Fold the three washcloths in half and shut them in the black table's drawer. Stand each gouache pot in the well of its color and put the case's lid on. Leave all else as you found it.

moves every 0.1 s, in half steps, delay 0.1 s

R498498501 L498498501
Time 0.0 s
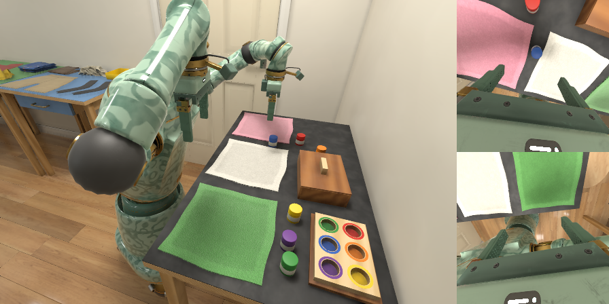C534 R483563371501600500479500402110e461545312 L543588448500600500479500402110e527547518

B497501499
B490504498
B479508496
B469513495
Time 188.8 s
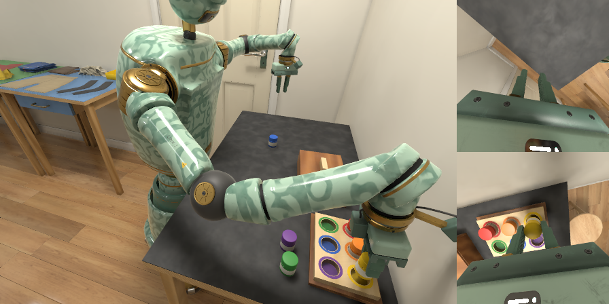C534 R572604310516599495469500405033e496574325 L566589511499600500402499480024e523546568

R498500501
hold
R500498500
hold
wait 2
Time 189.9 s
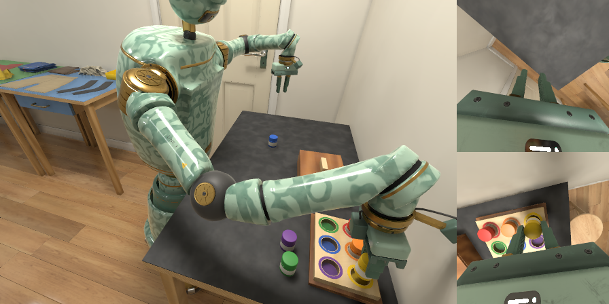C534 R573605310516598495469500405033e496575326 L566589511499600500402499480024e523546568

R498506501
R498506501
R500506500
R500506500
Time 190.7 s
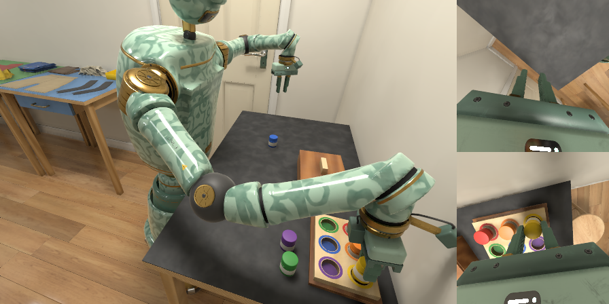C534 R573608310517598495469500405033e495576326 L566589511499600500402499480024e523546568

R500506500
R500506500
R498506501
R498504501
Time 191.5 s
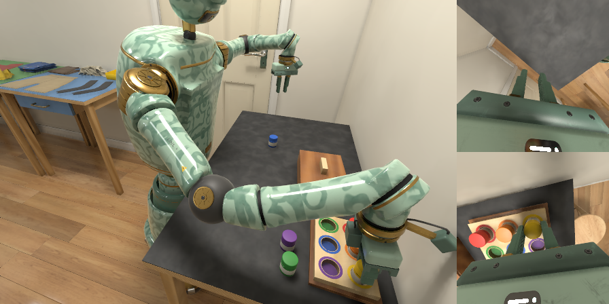C534 R573611310517598495469500405033e495578326 L566589511499600500402499480024e523546568

R498504501
hold
hold
hold
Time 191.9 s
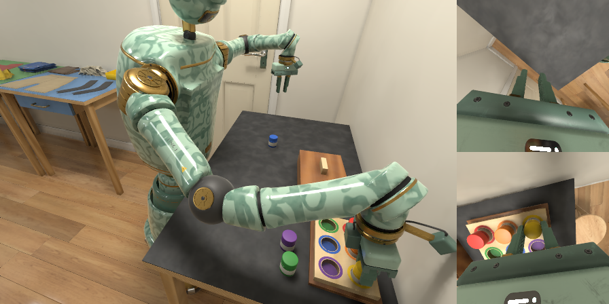C534 R573612310517598494469500405033e494578326 L566589511499600500402499480024e523546568

R500500500500500500510
hold
hold
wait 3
R498484501
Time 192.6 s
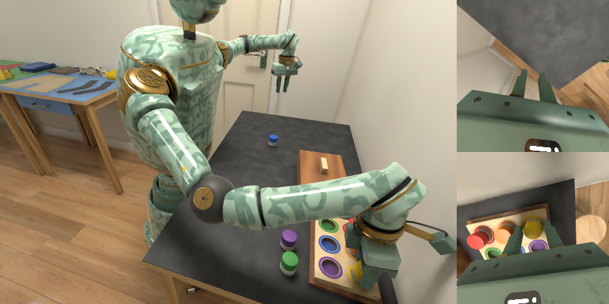C534 R573612310516598494469500405043e495578326 L566589511499600500402499480024e523546568

R498470501
R498462501
R497466499500502500500
R496474500500506500500
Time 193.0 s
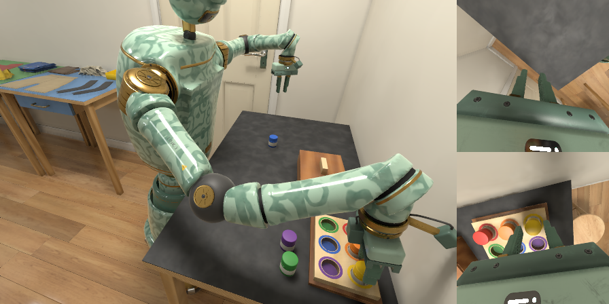C534 R573607310517598495469500405043e495576326 L566589511499600500402499480024e523546568

R487484501500512500503
R469494504500520500500
R449498508500528500503
R433498511500530500500
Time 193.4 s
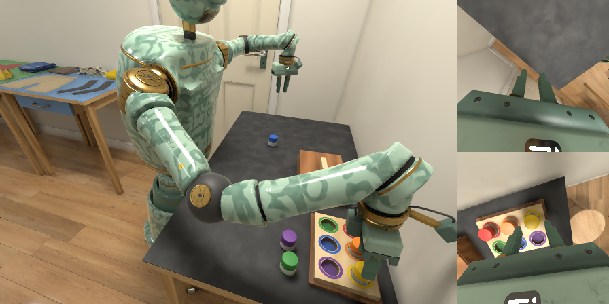C534 R568604310516598493459500409047e490576322 L566589511499600500402499480024e523546568

R423500513500530500500
R424500514500530500500e432502467
R430500514501530502500
R433504515501530502500
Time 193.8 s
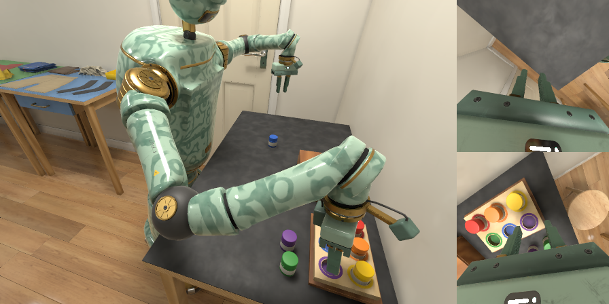C534 R555604313515598489442500419047e479577316 L566589511499600500402499480024e523546568

R433508515501532502500
R439512515502532499500
R447516513502530499500
R464518508501524502500
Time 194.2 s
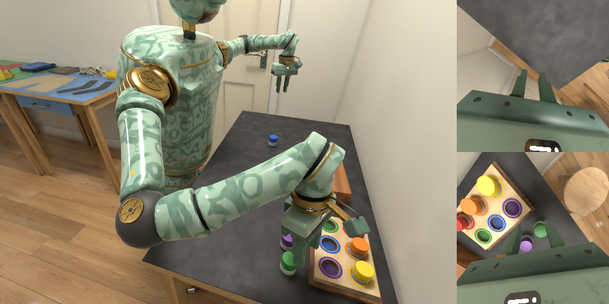C534 R540606316512598486423501436047e464573310 L566589511499600500402499480024e523546568

R482518503501516502500
R494520502500508500500
R498524501500504500500
R498528501e499522507
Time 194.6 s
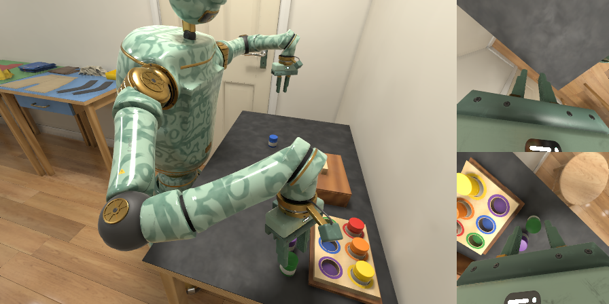C534 R537610317510598485417500444047e462574310 L566589511499600500402499480024e523546568

R500528500
R500526500
R500518500
R498510501
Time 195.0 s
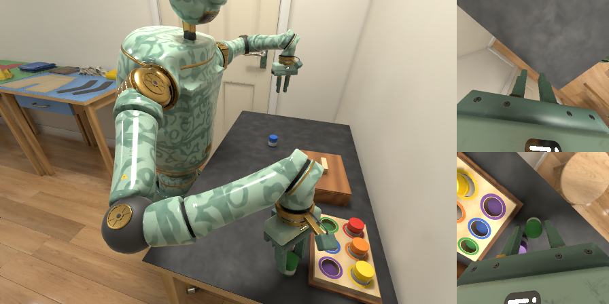C534 R537616317510598486417500445047e462578312 L566589511499600500402499480024e523547568

hold
hold
hold
R500498500500500500495
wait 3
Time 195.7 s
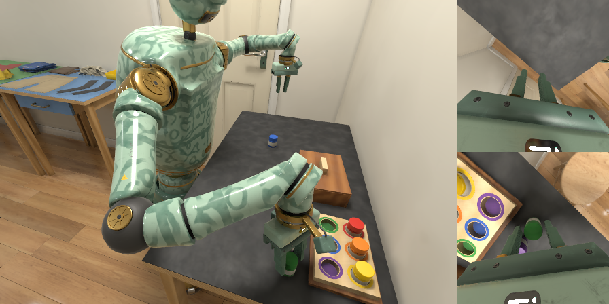C534 R537617317510598485417500444047e461578312 L566589511499600500402499480024e523547568

hold
hold
R498498501500500500495
hold
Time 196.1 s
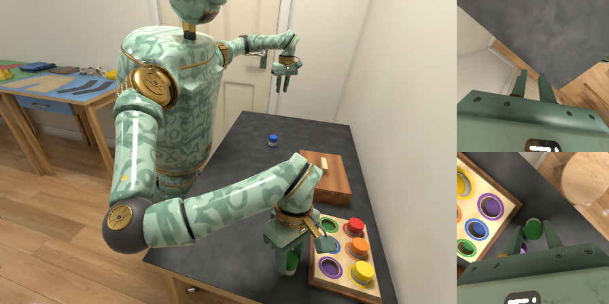C534 R537617317510598485417500444037e461578312 L566589511499600500402499480024e523547568

R500500500500500500495
R500500500
R500500500500500500495
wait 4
R500484500
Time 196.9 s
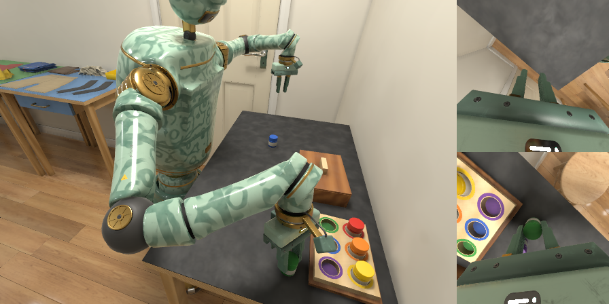C534 R537617317510598485417500444033e462578312 L566589511499600500402499480024e523547568

R500468500
R499458498
R498454501
R500456500502498499500
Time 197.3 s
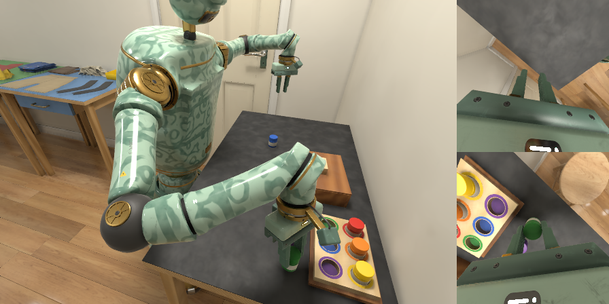C534 R537610317510598485417500444033e462575311 L566589511499600500402499480024e523547568

R503462501502496499500
R513468510500488500500
R526472522500478500500
R541476537500470500500
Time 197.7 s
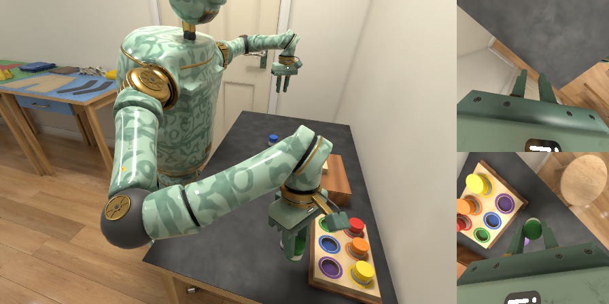C534 R540602319511598487422501437033e466571310 L566589511499600500402499480024e523547568

R551482544500470500500e559510521
R554488547500470500500e561516527
R553494545500470500500
R551500546500470500500
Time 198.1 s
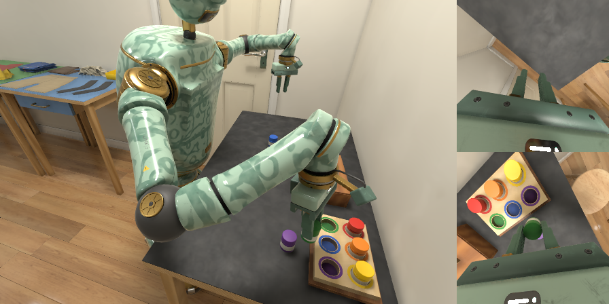C534 R549600327513599489436500423033e475573313 L566589511499600500402499480024e523546568

R553500545501470497500
R551502544501470497500
R545502540499472498500
R537504532500476500500e535502522
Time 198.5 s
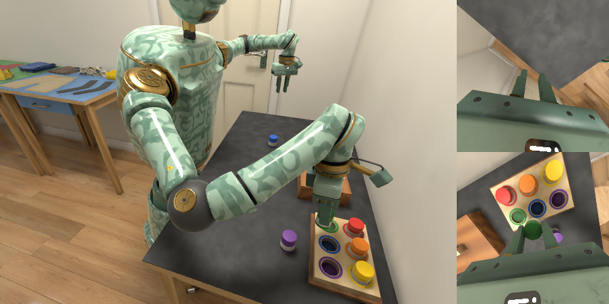C534 R561600337516598493456500410033e489576321 L566589511499600500402499480024e523546568

R532506524500480500500e527502519
R525514518500484500500
R521520513499488498500
R513520510501494497500
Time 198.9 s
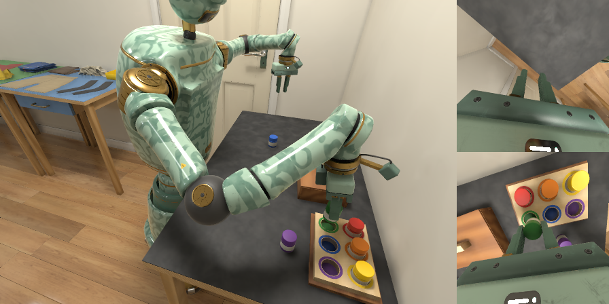C534 R567603341516598494467500405033e494578326 L566589511499600500402499480024e523546568

R506516504502496499500
R503508501
hold
hold
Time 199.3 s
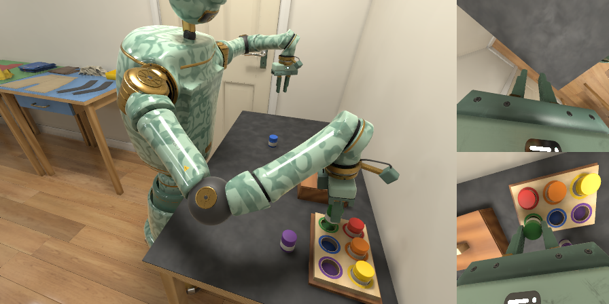C534 R568605342517598495469501405033e494580327 L566589511499600500402499480024e523546568

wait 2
R498500501
R498504501
R498506501
R498506501
R498506501
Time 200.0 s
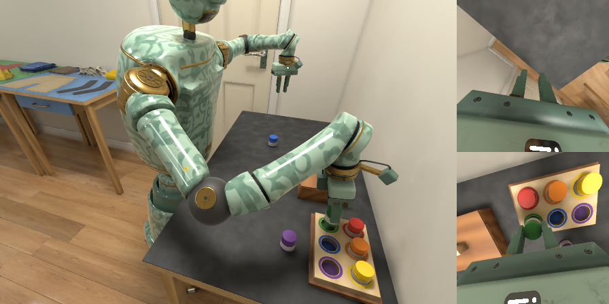C534 R568606342517598495469501405033e494580327 L566589511499600500402499480024e523546568

R498506501
R498506501
R498506501
R498506501
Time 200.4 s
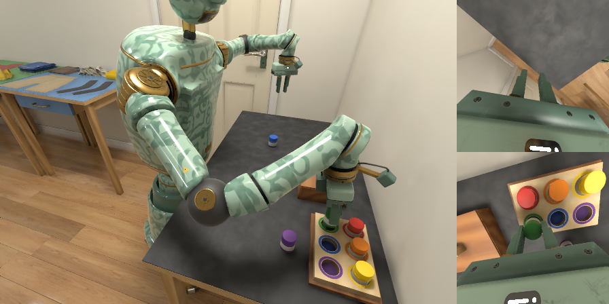C534 R568608342517598495469501405033e493581327 L566589511499600500402499480024e523546568

R498504501
R498504501
R498504501
R500506500
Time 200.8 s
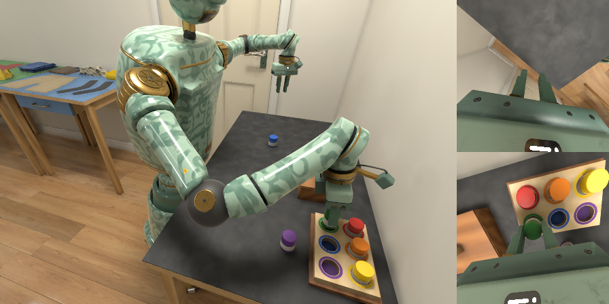C534 R568609342517598495469501405033e493582327 L566589511499600500402499480024e523546568

R500504500
R500504500
R498504501
R498506501
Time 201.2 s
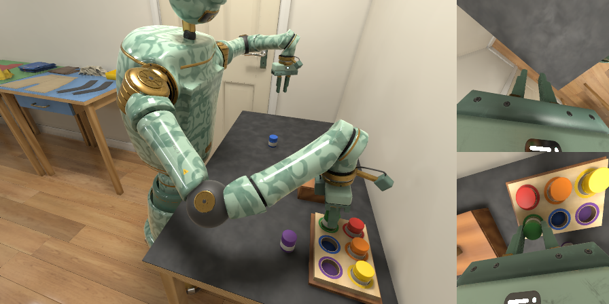C534 R568610342517598495469501405033e493583328 L566589511499600500402499480024e523546568

R498506501
R498506501
R498504501
R500504500
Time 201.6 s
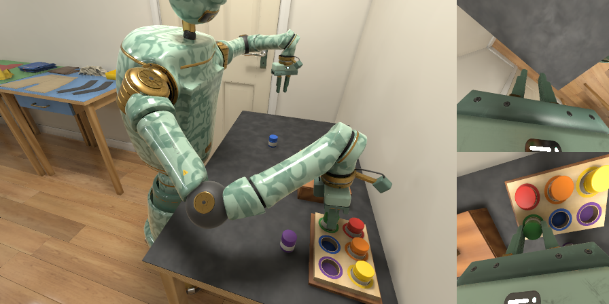C534 R568612342517598495469501405033e492584328 L566589511499600500402499480024e523546568

R500504500
R498506501
R498504501
R500504500
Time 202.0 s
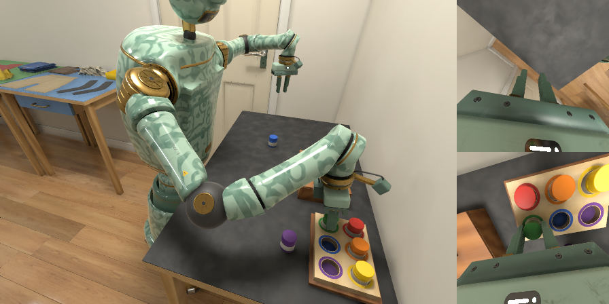C534 R568613342517598495469501405033e492584328 L566589511499600500402499480024e523546568

R499502498
hold
hold
R498502501498500501510
hold
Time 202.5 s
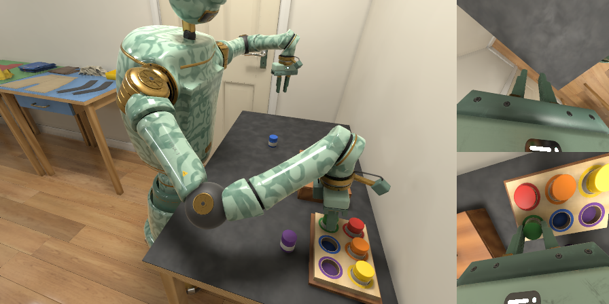C534 R568613342517598495469501405035e492585328 L566589511499600500402499480024e523546568

hold
hold
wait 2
R499484498
R501470497
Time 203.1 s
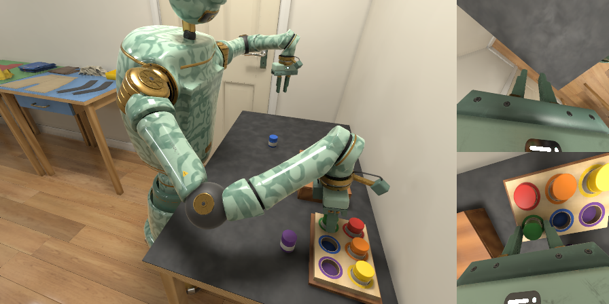C534 R568614342517598495469500405043e492585328 L566589511499600500402499480024e523546568

R502462499502500499500
R500466500
R495472498
R488482496500500500504
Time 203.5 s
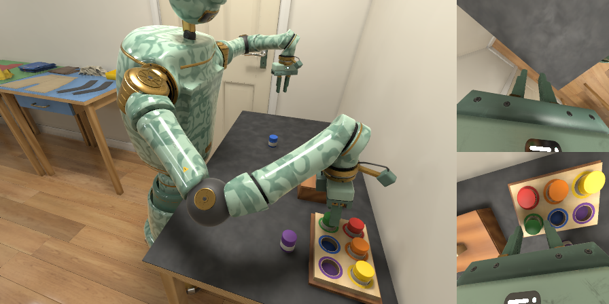C534 R568607342517598495469501405043e493580327 L566589511499600500402499480024e523546568

R469490489e478500483
R451494481500500500507
R438496476
R433496474498498501500
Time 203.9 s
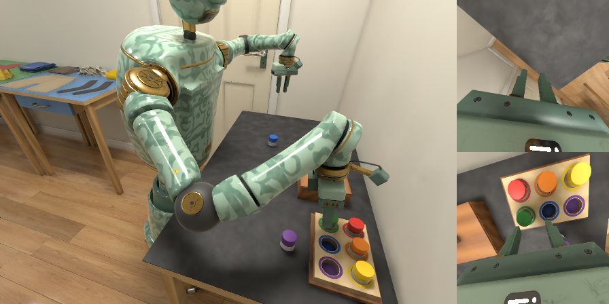C534 R561605339517598495469501405050e488579323 L566589511499600500402499480024e523546568

R433498474
R437504474501500502500
R442510474e441502479
R447514477e444506484
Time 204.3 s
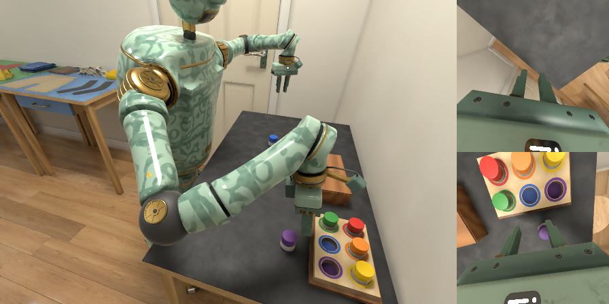C534 R548605334517598495469500405050e475578315 L566589511499600500402499480024e523546568

R460516482
R476518490
R490522496
R496524500
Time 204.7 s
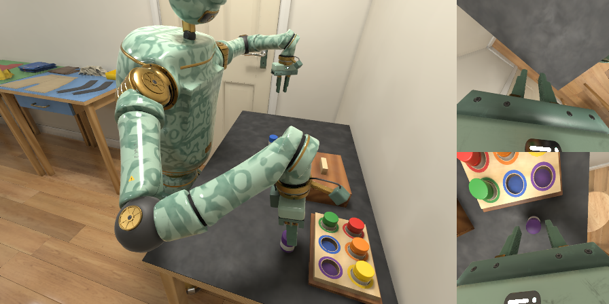C534 R540609330517598495469501405050e466579313 L566589511499600500402499480024e523547568

R498528501
R500530500
R500526500
R500518500
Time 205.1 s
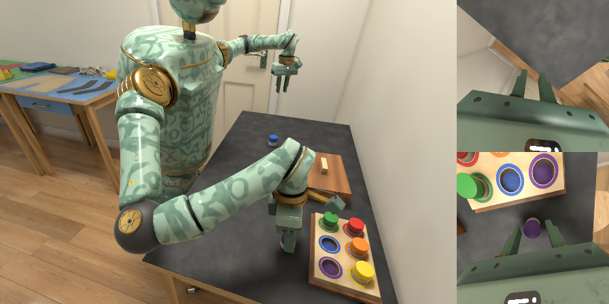C534 R540616330517598495469500405050e464583315 L566589511499600500402499480024e523547568

R498508501
hold
hold
R500500500
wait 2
R498498501500500500495
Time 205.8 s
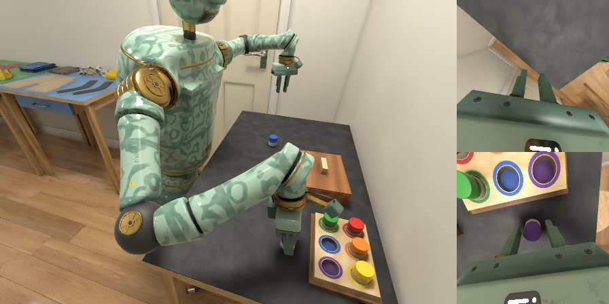C534 R540617330517598495469500405050e463584315 L566589511499600500402499480024e523547568

hold
R500498500500500500495
R500500500
R500500500500500500495
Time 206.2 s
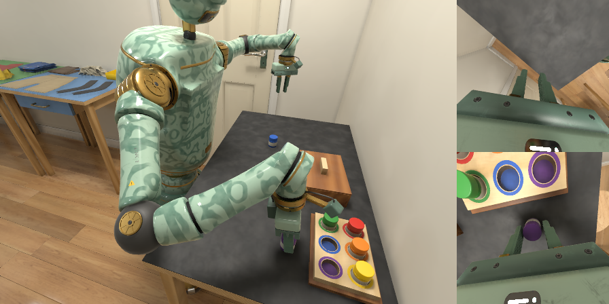C534 R540617330517598495469500405040e464584315 L566589511499600500402499480024e523547568

hold
R498498501500500500495
hold
hold
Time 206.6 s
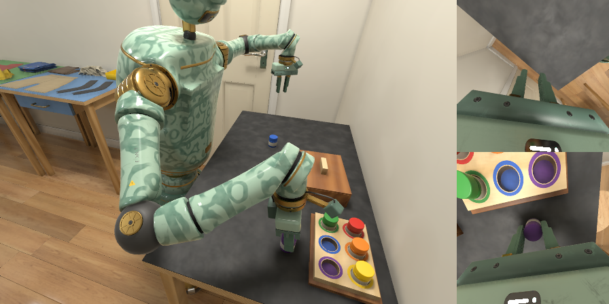C534 R540617330517598495469500405033e464584315 L566589511499600500402499480024e523547568

R500500500500500500495
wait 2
R500484500
R500466500e507486495
R500456500
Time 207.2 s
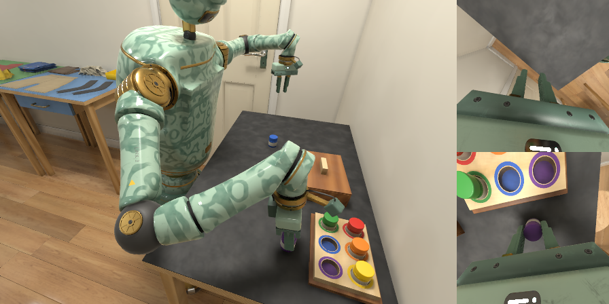C534 R540614330517599495469500405033e464582314 L566589511499600500402499480024e523546568

R500456500498500501500
R506462493
R514468488
R530472474
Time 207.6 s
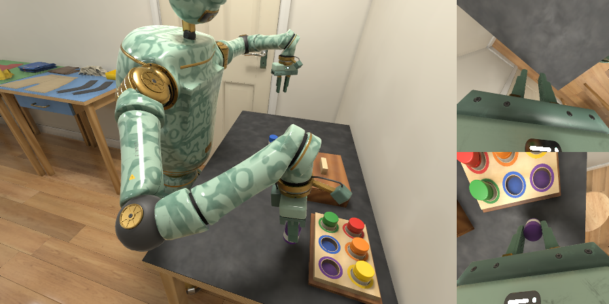C534 R542606329516599494469500405033e467577313 L566589511499600500402499480024e523546568

R542478465
R544488465
R538494467499500498500e532510515
R535498470
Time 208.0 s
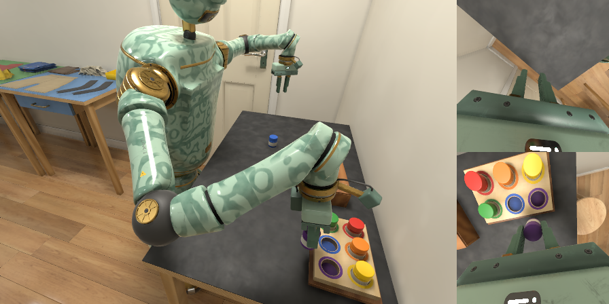C534 R550603322516599495469500405033e475577315 L566589511499600500402499480024e523546568

R532502472
R530506474
R528510478
R523510482
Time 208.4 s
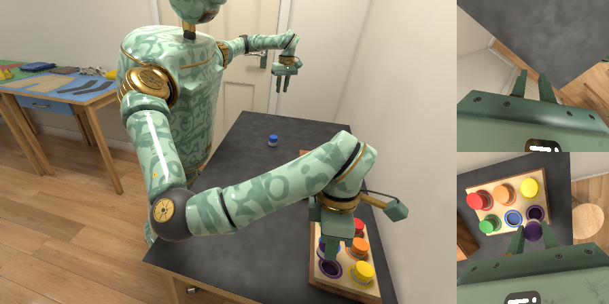C534 R557604316516599495469500405033e481578318 L566589511499600500402499480024e523546568

R516508487
R508504492
hold
hold
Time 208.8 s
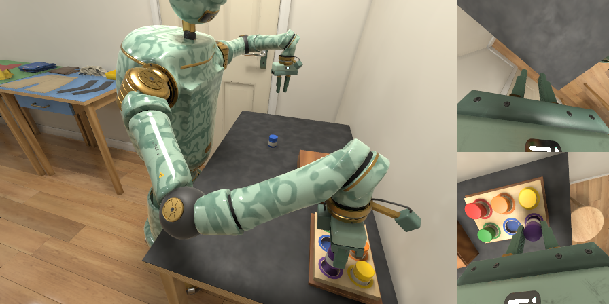C534 R559605315516598494469500405033e482579319 L566589511499600500402499480024e523546568

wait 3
R500502500
R499506498
R497508499
R497508499
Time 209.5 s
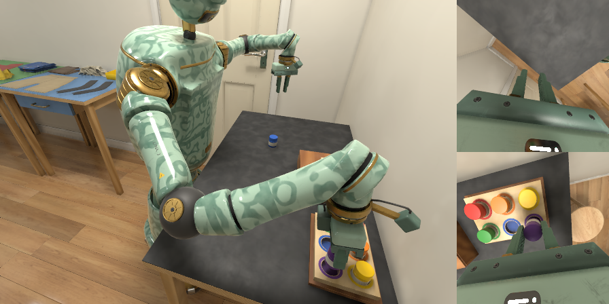C534 R559606315517598494469500405033e482579319 L566589511499600500402499480024e523546568

R498508501
R500508500
R500506500
R500504500
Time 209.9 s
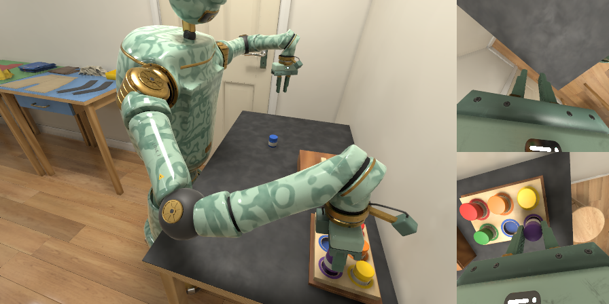C534 R559608314516598494469500405033e482581320 L566589511499600500402499480024e523546568

R498504501
R498504501
R497504499
R497506499
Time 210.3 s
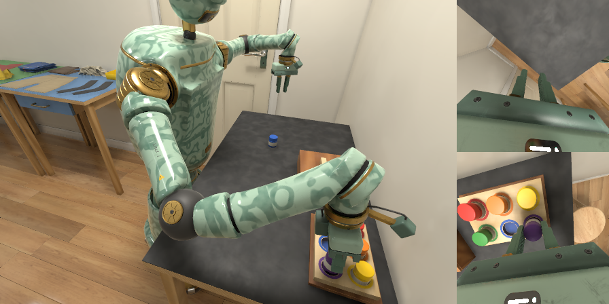C534 R559609314517598494469500405033e482581320 L566589511499600500402499480024e523546568

R500506500
R500504500
R498504501
R498504501
